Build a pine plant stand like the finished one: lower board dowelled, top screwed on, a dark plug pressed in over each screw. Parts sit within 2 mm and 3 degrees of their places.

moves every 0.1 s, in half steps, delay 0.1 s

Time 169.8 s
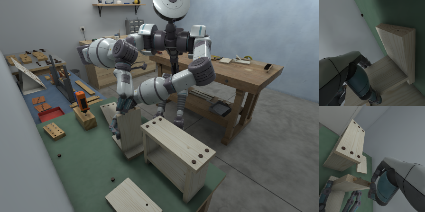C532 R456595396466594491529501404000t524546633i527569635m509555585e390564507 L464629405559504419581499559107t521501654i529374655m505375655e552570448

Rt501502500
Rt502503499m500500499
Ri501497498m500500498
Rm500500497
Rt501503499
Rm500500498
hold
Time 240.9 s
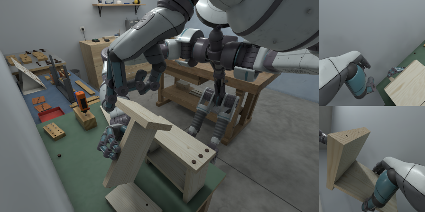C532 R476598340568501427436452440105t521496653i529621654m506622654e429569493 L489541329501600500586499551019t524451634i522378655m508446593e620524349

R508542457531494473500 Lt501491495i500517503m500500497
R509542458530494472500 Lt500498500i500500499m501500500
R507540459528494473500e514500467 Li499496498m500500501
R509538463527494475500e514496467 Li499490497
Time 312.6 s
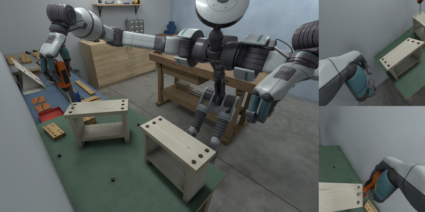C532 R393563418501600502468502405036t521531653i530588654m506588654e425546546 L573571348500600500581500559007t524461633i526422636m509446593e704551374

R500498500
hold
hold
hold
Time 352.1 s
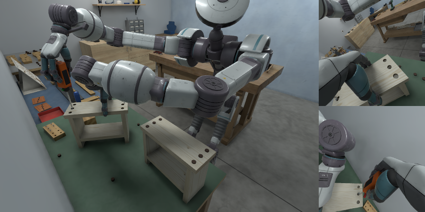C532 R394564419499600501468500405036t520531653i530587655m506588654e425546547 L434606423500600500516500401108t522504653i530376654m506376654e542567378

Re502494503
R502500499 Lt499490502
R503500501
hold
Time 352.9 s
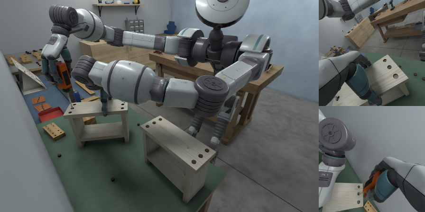C532 R394565418499600501468500405036t520531653i530587655m506588654e425546547 L434606423500600499516499401109t521504654i530376654m506376654e542566378

hold
hold
hold
hold
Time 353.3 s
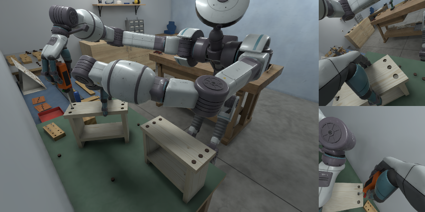C532 R394565418499600501468500405036t520531653i530587655m506588654e425546547 L434606423500600499516499401109t521504654i530376654m506376654e542566378

hold
hold
hold
R503494501
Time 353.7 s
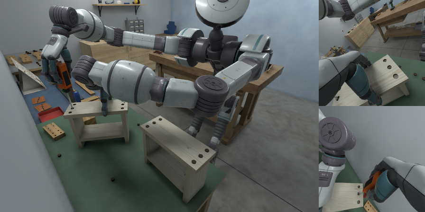C532 R394565418499600501468500405036t520531653i530587655m506588654e425546547 L434606423500600499516499401109t521504654i530376654m506376654e542566378

R503490501
R500486500
R499488498
R501488497
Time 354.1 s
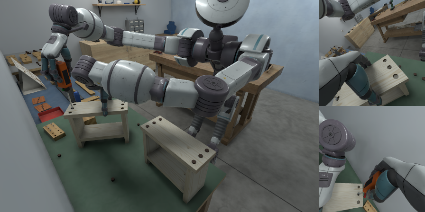C532 R394563418499600501468500405036t520531653i530587655m506588654e425545547 L434606423500600499516499401109t521504654i530376654m506376654e542566378

R501492493504500500500
R501492490506500499500
R501496486506500499500
R500496484506500499500
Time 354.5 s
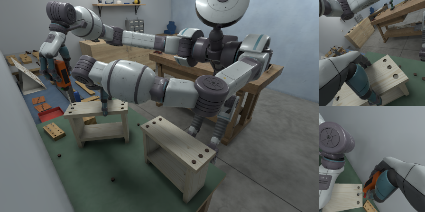C532 R394562417500600504468504405036t520531653i530587655m506588654e424544543 L434606423500600499516499401109t521504654i530376654m506376654e542566378

R498498485508500498500
R499498487508500498500 Lt501490501i500505502
R500498488
R501498493503500501500
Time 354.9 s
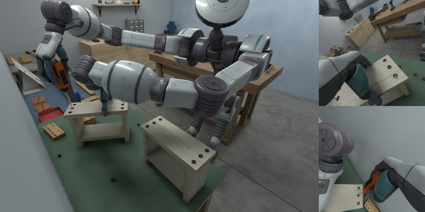C532 R394562414502600509468509406036t520531653i530587655m506588654e424543538 L434606423500600500516500401109t521504653i530375655m506375654e542566378

L501500502
R500496500
hold
hold
hold
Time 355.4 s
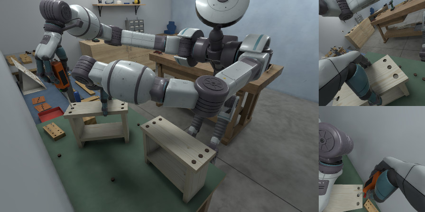C532 R393562414501600509468509406036t520531653i530587655m506588654e424543537 L434606423500600500516500401109t521504653i530375655m506375655e542567378

hold
hold
R499498503499500498500
R498498504
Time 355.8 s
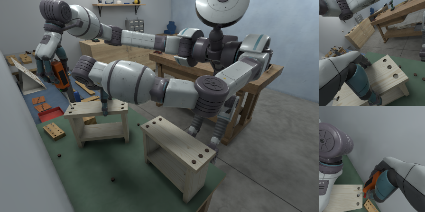C532 R393562414501600509468509406036t520531653i530587655m506588654e424543537 L434606423500600500516500401109t521504653i530375655m506375655e542567378

R495500503498502497500
R495500503
R498500504499500498500
R499500503
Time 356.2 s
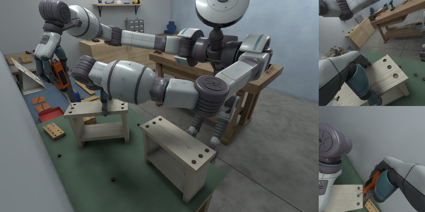C532 R393563414503600508468509406036t520531653i530587655m506588654e424543538 L434606423500600500516500401109t521504653i530375655m506375655e542567378

hold
R498502501
R500504500
R501504502
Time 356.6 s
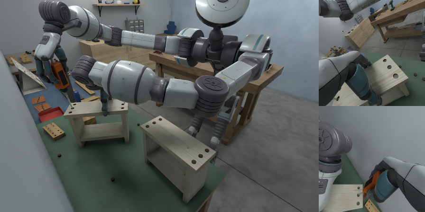C532 R392563414503600508468509406036t520531653i530587655m506588654e424544538 L434606423500600500516500401109t521504653i530375655m506375655e542567378

R501504502
R500506500
R500508500
hold
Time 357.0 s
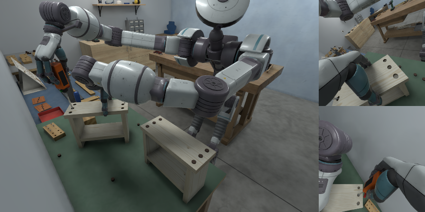C532 R393563414503600508468508406036t520531653i530587655m506588654e424544538 L434606423500600500516500401109t521504653i530375655m506375655e542567378

R498508501t500522495i499487497
R498506501
hold
hold
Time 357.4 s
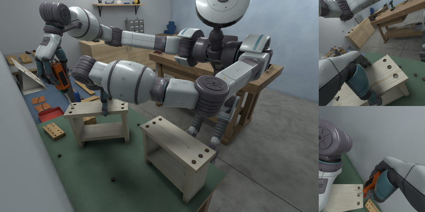C532 R393564415503600508468509406036t518531653i530587654m506589654e424544538 L434606423500600500516500401109t521504653i530375655m506375655e542567378

hold
hold
hold
Rt503522494i500488497
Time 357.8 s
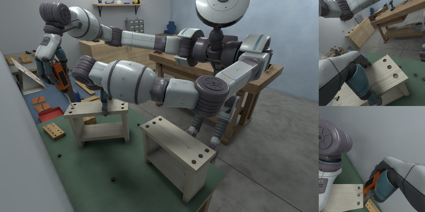C532 R393564415504600508468509406036t518531653i530587654m506589654e424544538 L434606423500600500516500401109t521504653i530375655m506375655e542567378

hold
hold
hold
hold
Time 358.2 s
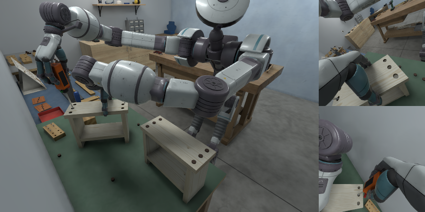C532 R393564415503600508468509406036t518531653i530587654m506589654e424544538 L434606423500600500516500401109t521504653i530375655m506375655e542567378

hold
hold
hold
hold
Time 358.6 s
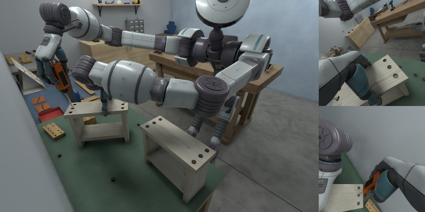C532 R393564415503600508468508406036t518531653i530587654m506589654e424544538 L434606423500600500516500401109t521504653i530375655m506375655e542567378

hold
Rt504522494
Lt499491501i501506501
hold
